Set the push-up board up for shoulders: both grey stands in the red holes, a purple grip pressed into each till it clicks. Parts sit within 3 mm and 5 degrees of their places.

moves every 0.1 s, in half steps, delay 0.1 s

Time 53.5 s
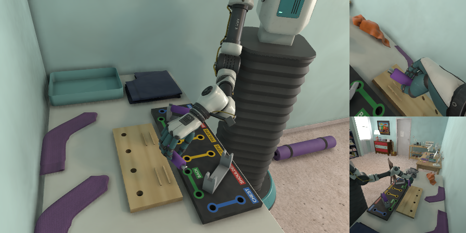C536 R514641394476595478429468438027t515525624i520567625m504567625r487566621l472563609e568607495

R550490505500432500500
R547494506500432500500
R547494506499432502500
R548492504500430500500
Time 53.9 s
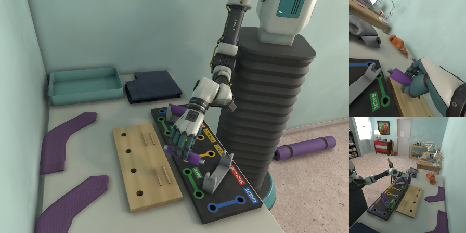C536 R524639395488595470464467413027t515525624i520567625m504567625r487566621l472563609e565610505

R548494504500430500500
R546494503500430500500
R548496504500430500500
R548492504500430500500
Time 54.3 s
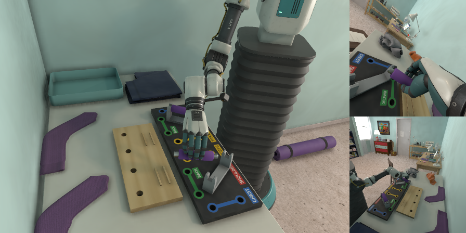C536 R534639395502594467508467406027t515525624i520567625m504567625r487566621l472563609e557609508

R549494502501430498500
R547494501501430498500
R546494500501432498500
R545496502502436501500t499517496i500489497
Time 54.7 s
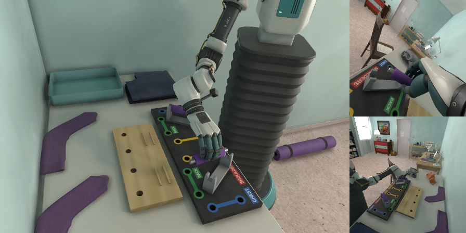C536 R544639395517594472550467420027t515525624i520567625m504567625r487566621l472563609e549605503

R543498501503440499500
R536504501501452498500
R524510502501466498500
R513512505500482500500
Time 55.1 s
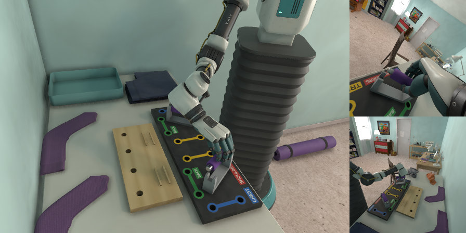C536 R551640395526594480575467443027t515525624i521566625m504567625r487566621l472563609e548599491

R505508503
R504502502500498500500
hold
R502496501
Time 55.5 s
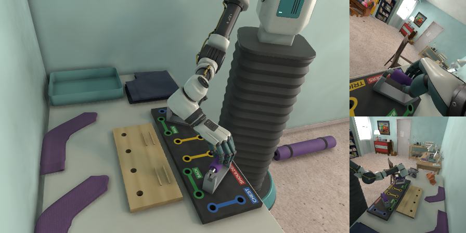C536 R552642396528594482578467448027t515525624i521566625m504567625r487566621l472563609e548597488

hold
hold
R503500504
R504504505
R504508505499498502500
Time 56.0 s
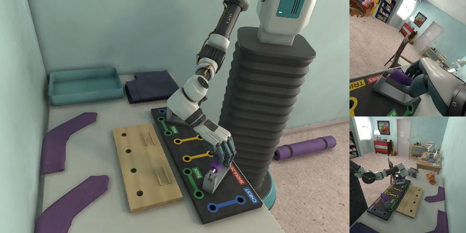C536 R552642396528594482578467448027t514525624i521566625m504567625r487566621l472563609e548597488

R503510504
R502512501
R502514501
R504512502
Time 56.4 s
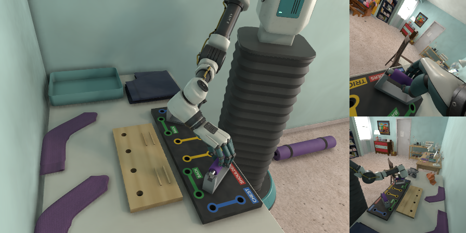C536 R552645396527594482579467448027t514525624i521566625m504567625r487566621l472563609e549597487

R503510504
R501510503
R502510501
R502506501
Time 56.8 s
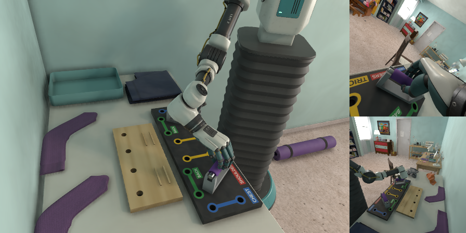C536 R552648396527594482579467448027t515525624i521566625m504567625r487566621l472563609e549597487

R502504501
hold
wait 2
Rt502530490i500483495m501493498r501496499
R504498502t505544479i499475491m501488496r501494498
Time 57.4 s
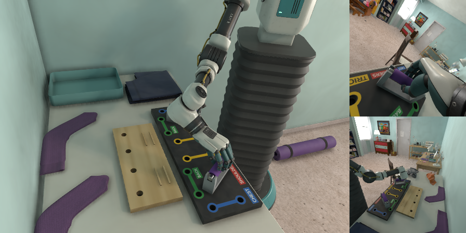C536 R552649396527594482579467448027t515525624i521566625m504567625r487566621l472563609e549596486

R504500502t506548475i499473489m501487495r501493498
R504504502t506548475i499471488m500485495l500498500
R502506501i500470488
R503510504
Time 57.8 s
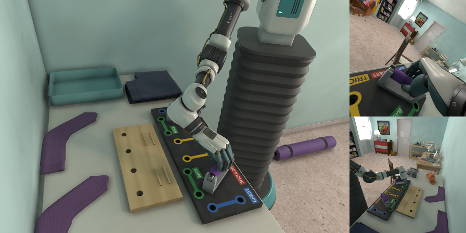C536 R552650396527594482579467448025t515527624i522566626m504567625r488566621l472562609e549596486

R503516504t505547474m501485494
R503520504
R503524504
R504530505t506547474r500494498
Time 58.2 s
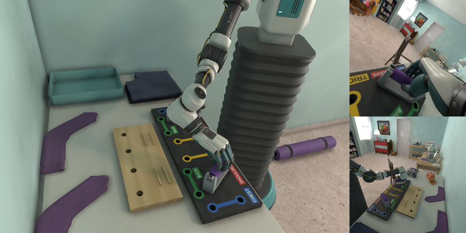C536 R552650396527594480579466449025t516527624i523567626m504567625r488566621l472561609e549595485

R504534505
R502500496500500500500
hold
hold
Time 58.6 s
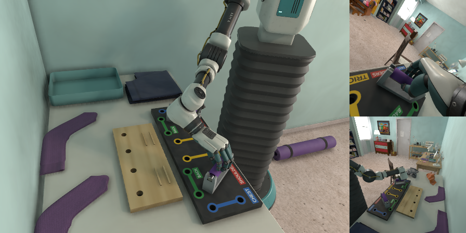C536 R552650396527594480579466449025t516527624i523567626m504567626r488566621l472561609e549595485

hold
hold
R502502496
hold
R502498496
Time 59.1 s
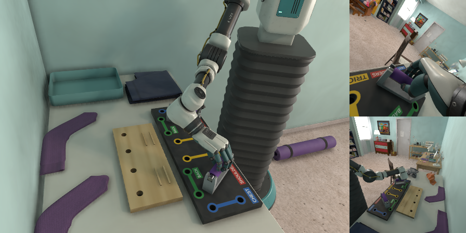C536 R552650396527594480579466449025t517527624i523567626m504567626r488566621l472561609e549595485

R502492496
R502488496
R501484498
R503486499
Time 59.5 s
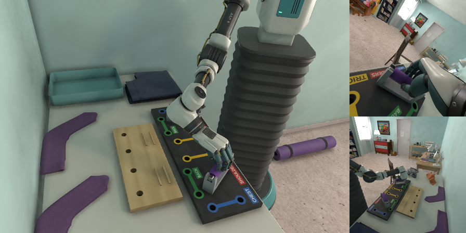C536 R552649395527594481579467449025t517527624i523567626m504567626r488566621l472561609e549596485

hold
hold
hold
hold
R502500501t503542480i497474490m500487495r500496499
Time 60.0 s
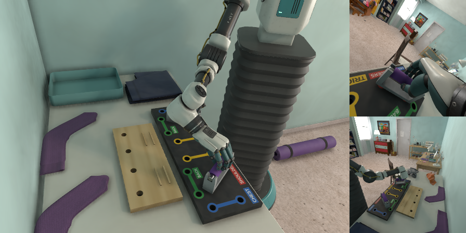C536 R552648395527594481579467449025t517527624i523567626m504567626r488566621l472561609e549596486

R502506501t502535485i497478492m500489495r500497499
R504506502t501530489i498480494m500490496r500498500
Rt500522493i499486496m500493497
Rt500508498i500495499m500497499r500499500
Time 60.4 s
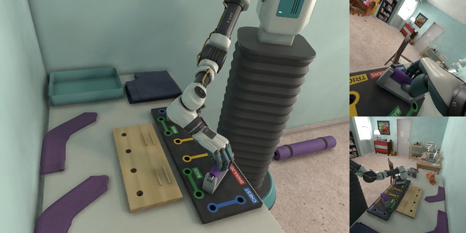C536 R552649395527594480579466449026t516527624i522567626m504567626r488566621l472561609e549595485

Rt500499500i500501500m500501500r500501500l500501500
R500498500t500498500i500503500m500503500r500503500l500504500
R500494500l500503500
R498482504t500498500i500503500m500504500r500504500l500504500
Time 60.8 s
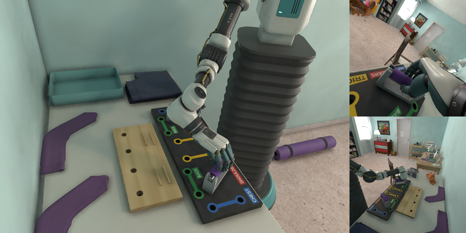C536 R552650395527594480579466449031t517524624i522569626m504569626r487568622l472563609e549596485

R496466507t499490500i500510500m500510500r500511500l499515500
R492442510t499477499i500520499m500520500r500522500l499525500
R490420510t499473499i499523499m500522500r500521501l499525498
R489408512t499483499m500516499r500517500l501517496
